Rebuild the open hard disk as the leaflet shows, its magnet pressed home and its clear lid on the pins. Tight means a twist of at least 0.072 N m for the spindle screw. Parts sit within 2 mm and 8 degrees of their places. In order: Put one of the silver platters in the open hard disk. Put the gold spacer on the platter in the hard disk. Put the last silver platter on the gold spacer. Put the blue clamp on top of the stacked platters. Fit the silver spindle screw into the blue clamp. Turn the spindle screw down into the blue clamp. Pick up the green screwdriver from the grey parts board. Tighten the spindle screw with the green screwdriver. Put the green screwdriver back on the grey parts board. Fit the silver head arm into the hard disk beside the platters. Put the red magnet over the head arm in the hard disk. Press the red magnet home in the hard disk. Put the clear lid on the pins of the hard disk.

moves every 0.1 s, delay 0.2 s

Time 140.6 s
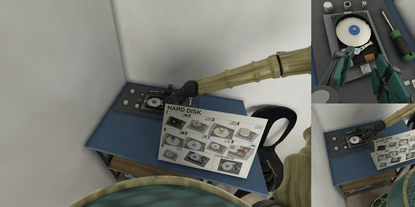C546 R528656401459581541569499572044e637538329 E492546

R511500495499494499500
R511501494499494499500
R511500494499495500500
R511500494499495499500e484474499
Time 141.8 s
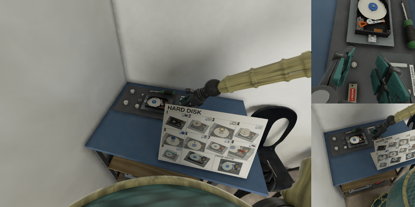C546 R547656391449583524543500590044e651538313 E492546

R515504491499492500500
R507503496499496500500
hold
hold
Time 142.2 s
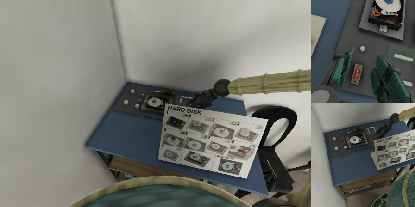C546 R555658386446583516529501596044e659547306 E492546

hold
hold
R500510499501500500487
R500520499
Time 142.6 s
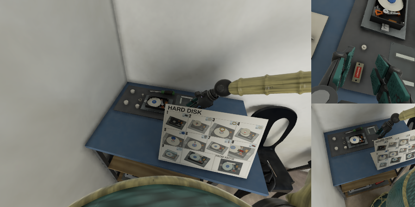C546 R556658387447583515528501596044e660547306 E492546

R500520499
R499514500
R499508499
R500504500
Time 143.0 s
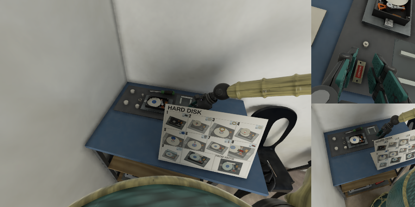C546 R556664386447583516528500596031e659549308 E492546

R500501500
hold
hold
R499499500500499499479
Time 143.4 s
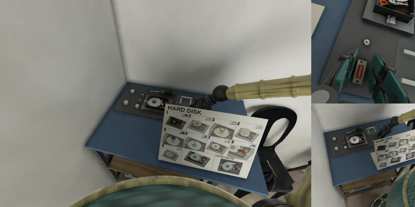C546 R556666386447583516528500596031e658550309 E492546

hold
R499500500500500500500
hold
hold
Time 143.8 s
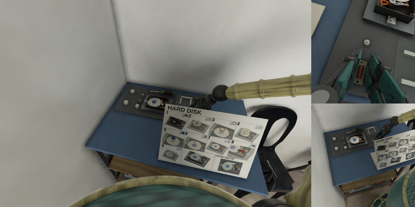C546 R556666386447583516527500596018e658549310 E492546

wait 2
R499498499
R499496499
R499493500
R497490500
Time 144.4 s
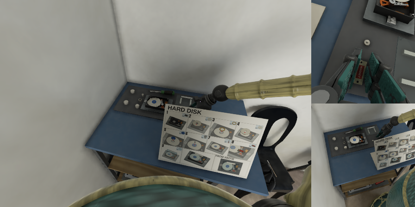C546 R555665386447583516528500596018e658549309 E492546

R487490503
R475491507
R461491512e469480532
R451488515e458475539
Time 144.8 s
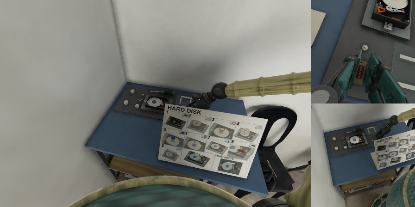C546 R552662387447583516528500596018e657548310 E492546

R445487517
R442489517
R445493516
R452497515
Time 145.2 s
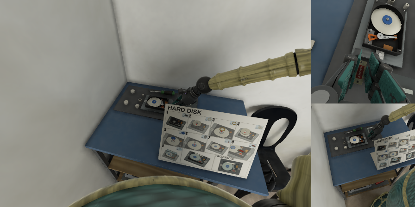C546 R528657396447584515528500596018e636536330 E492546

R465502511
R479507506
R491505503
hold
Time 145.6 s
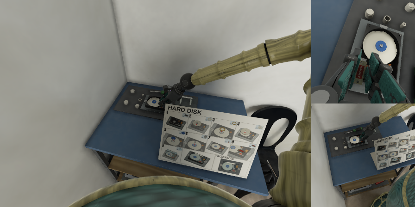C546 R513658401447584515528500596018e622534341 E492546

hold
hold
R500502500501500499500
R500504501
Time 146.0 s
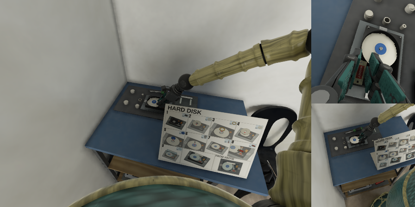C546 R512658401447583516528499596018e621535341 E492546

R499504500500500499500
R500503500e496499502
R500501500e497498501
Re499499500
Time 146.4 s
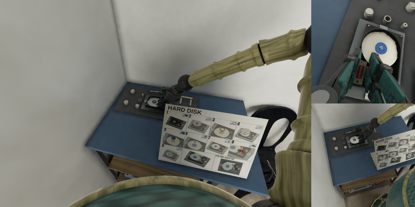C546 R512660401448584516528499596018e619534342 E492546

hold
hold
R500500500500500500510
R500500500500500500508
hold
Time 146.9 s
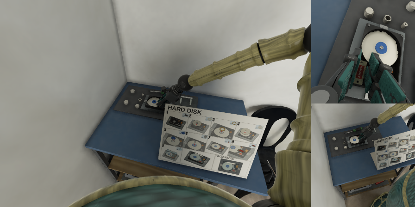C546 R512660401448584516528499596018e619534342 E492546

hold
hold
R499497499
R499495499
R500491500
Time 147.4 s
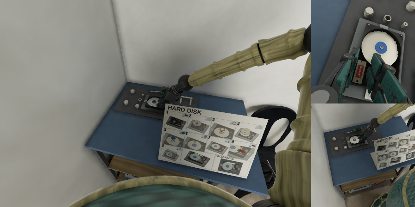C546 R512660401448584516528499596026e619533342 E492546

R500489500
R500492500
R499497499
hold
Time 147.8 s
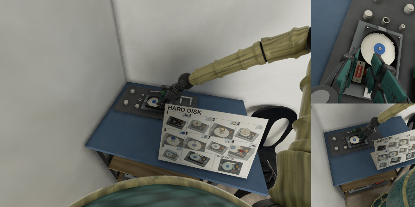C546 R512657401448584516528499596026e620532341 E492546

hold
R499501501500507500474
R499502502500514500500
R498502502500516500500
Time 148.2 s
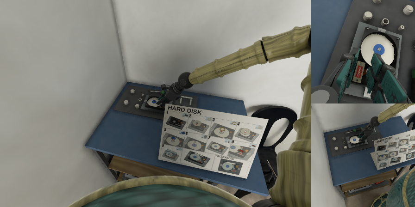C546 R512656401448584517529499596026e617529341 E492546

R499501502500515499500
R501502502499514499500
R501502502499514500500e427462500
R501502502500515500500
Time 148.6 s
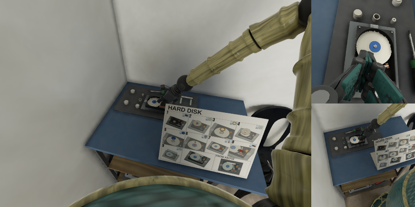C546 R512657402453584528549499587000e592510343 E492546

R500501502500516499500
R499502502500516499500
R500505502500510499500
R501508501
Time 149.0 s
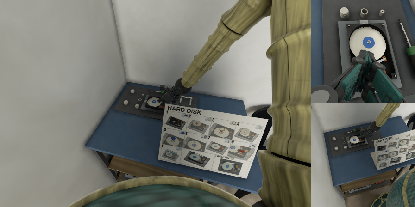C546 R512658403459584536565500576000e567500343 E492546

R502508500
R500506499
R498505499
R499505499
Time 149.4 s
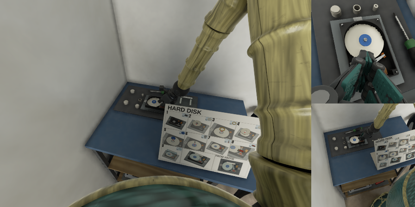C546 R512660404462584539572500570000e555499343 E492546

R499507500
R499509500e497506505
Re497507505
hold
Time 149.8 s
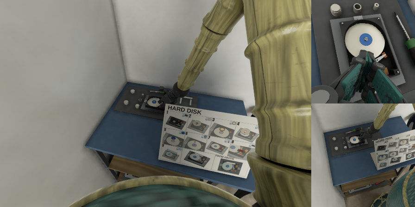C546 R512661404463584540572499570000e554500345 E492546

hold
R499512500
R499515500
R499517500
R499520500
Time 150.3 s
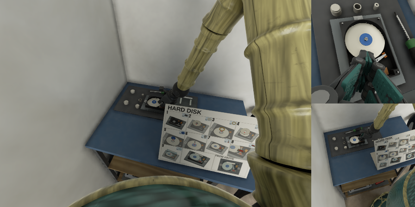C546 R512661404463584540572499570000e554500345 E492546

hold
hold
R499511500e499506504
R499502500499501500524e504500499
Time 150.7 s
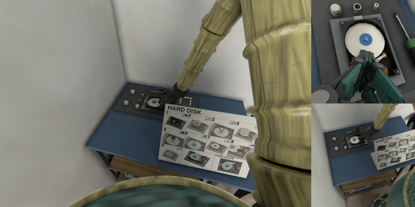C546 R512661405463584540572499570000e553500345 E492546

R499495500e506496497
R499490500500500501540e506493495
R498486499501499501538e508491494
R499485499
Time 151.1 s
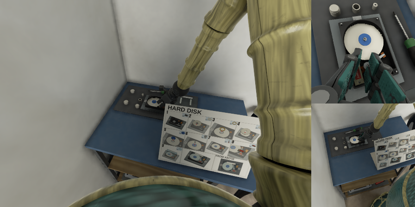C546 R512659404463584539572499569041e555498342 E492546

R500490500500500500500
R501497500
hold
hold
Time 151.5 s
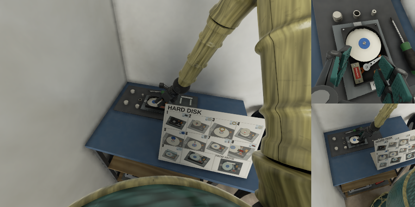C546 R512655404463584540572499570056e558495340 E492546

R510501504500496500540
R520501509500492501540
R524502510500492501540
R522502509500493501536
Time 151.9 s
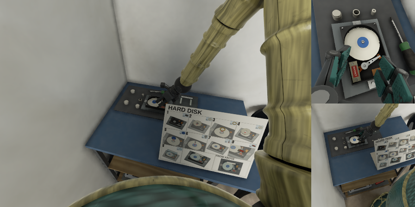C546 R517655405460584537568499573076e572499341 E492546

R516501507500493500500
R515501507500493500500
R517501508501493501500
R521502509501493501500e570546489
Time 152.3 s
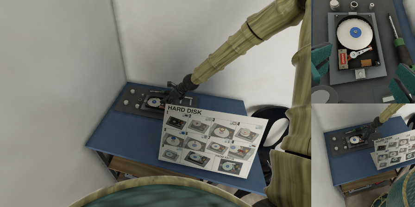C546 R524656408457584533561499579112e594507341 E492546

R522501510500492501500e564548486
R522501509500492501500e556547485
R523502510500492501500e545542486
R526503511500490501500e540543486
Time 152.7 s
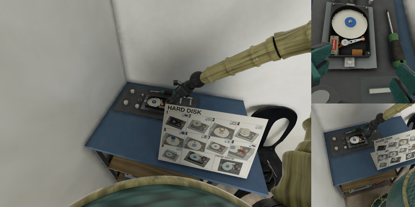C546 R534657412452583528550500586112e628530334 E492546

R531505514500488501500
R536506516501487501500
R531507513501488501500
R520507508501492501500
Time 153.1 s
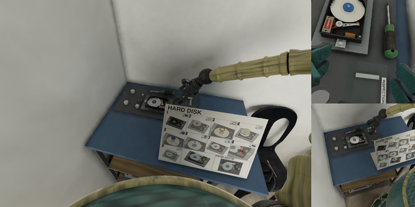C546 R547659418447583519535500594112e644550327 E492546

R508504504500496500500
hold
hold
R499500499
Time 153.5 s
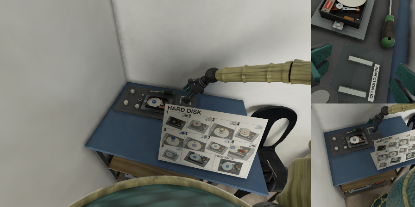C546 R553661420445582515527500596112e647556326 E492546

R500501499
R501506498
R502511496
R502513497
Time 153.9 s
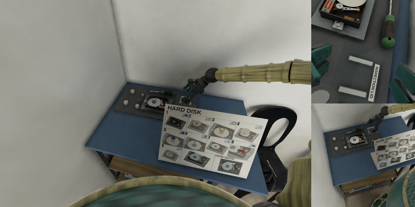C546 R553662419445582515527500596112e647557326 E492546

R501512499
R500511500
R499510500
R499508499
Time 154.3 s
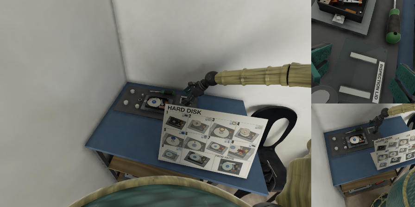C546 R554667419445582515527500596112e647559326 E492546

R499504499
R499501500
hold
hold
